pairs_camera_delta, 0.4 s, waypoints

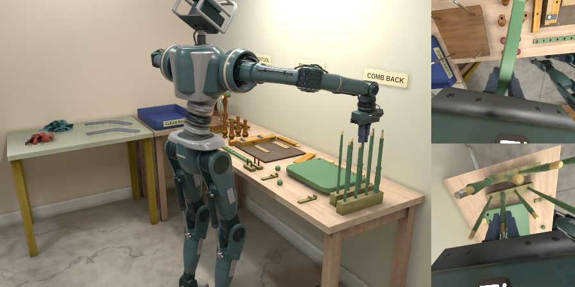R 600 -16 1596, 2 95 32, -90 16 -41, 13. L -62 -350 2415, 4 95 31, 14 30 -94, 19. Base. Camera 765, -3 -95 -31

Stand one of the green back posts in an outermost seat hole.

R: position x=-5 y=-61 z=-7 grip=-13 | L: position x=+0 y=+0 z=+0 grip=-19 | base forward=+0 left=+0 turn_left=+0.0
